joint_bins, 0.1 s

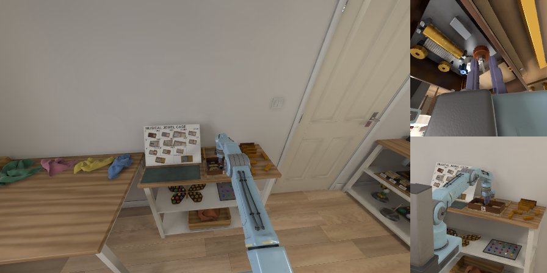R joints 1 73 0 36 -22 80 -86, 788 -11 851, 5 0 -100, 88 -47 5, 17. Torso joints 525. Base. Camera 30 176 1535, 85 -8 -52, -10 -100 0

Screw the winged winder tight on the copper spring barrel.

128 128 128 128 128 128 128 0 128 128 128 128
